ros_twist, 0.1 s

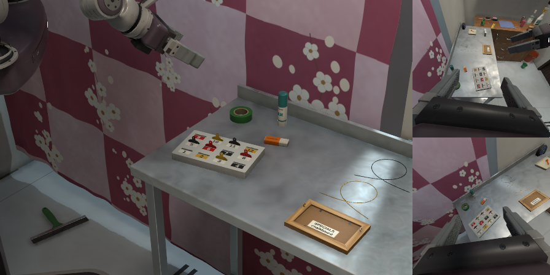R 471 -192 335, 70 34 -63, 36 -93 -11, 94. L 434 58 383, 53 -63 -56, -79 -62 -5, 94. Camera 408 -1429 888, 7 85 -53, 99 -10 -3

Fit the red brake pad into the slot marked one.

right_twist: {linear: {x: 0.026, y: 0.118, z: -0.194}, angular: {x: 0.32, y: 1.03, z: -0.43}}
right_gripper: {position: 0.094}
left_twist: {linear: {x: 0.005, y: -0.002, z: -0.002}, angular: {x: 0.00, y: 0.00, z: 0.00}}
left_gripper: {position: 0.094}
